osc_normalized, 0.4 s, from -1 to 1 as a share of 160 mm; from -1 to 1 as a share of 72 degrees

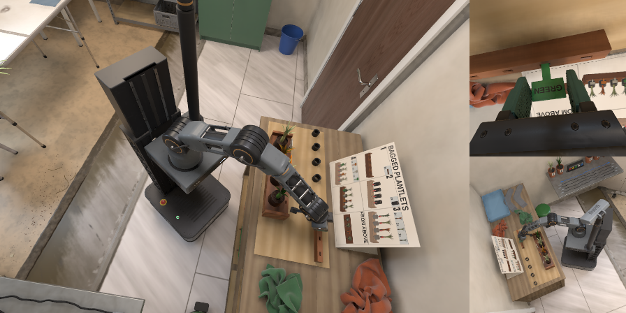R 690 191 83, 45 30 -84, -54 84 1, 52. Base. Camera 468 -260 965, -25 41 -88, 74 67 11

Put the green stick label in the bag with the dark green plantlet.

[-0.002, 0.002, -0.005, 0.000, 0.000, -0.007, 0.24, 0.000, 0.000, 0.000]
